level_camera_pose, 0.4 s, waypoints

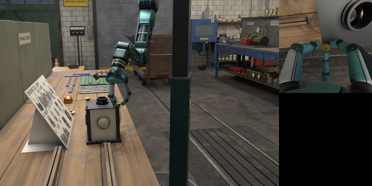R -101 329 1199, 0 100 0, 44 1 90, 27, tips 0 -22 152, 19 11 152, -19 11 152. Base. Camera 517, 0 23 97, 100 1 0
R475582550500600500544501590027t500500500i500500500m500500500 B500500500

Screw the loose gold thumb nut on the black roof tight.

R475582550500600500550500587019t500503500i495498499m504498500
